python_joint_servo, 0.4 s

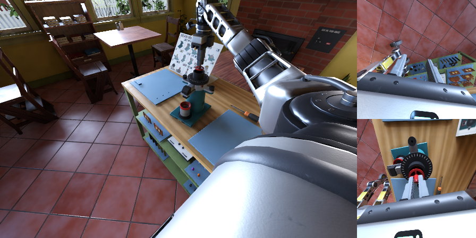R joints 75 54 -39 49 -123 112 153, 490 -543 1076, -1 0 -100, 20 -98 0, 11. L joints 70 62 -69 124 -96 98 -60, 360 240 1003, 0 0 -100, 87 -50 -1, 52. Torso joints 470. Base. Head -42 47. Camera 100 -53 1343, 51 -46 -73, -67 -74 0
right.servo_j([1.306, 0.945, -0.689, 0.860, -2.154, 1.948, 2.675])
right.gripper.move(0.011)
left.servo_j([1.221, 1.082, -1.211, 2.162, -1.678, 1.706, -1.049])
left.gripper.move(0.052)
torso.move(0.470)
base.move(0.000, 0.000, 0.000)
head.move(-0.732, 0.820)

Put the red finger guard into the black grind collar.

right.servo_j([1.294, 0.943, -0.691, 0.860, -2.151, 1.931, 2.672])
right.gripper.move(0.007)
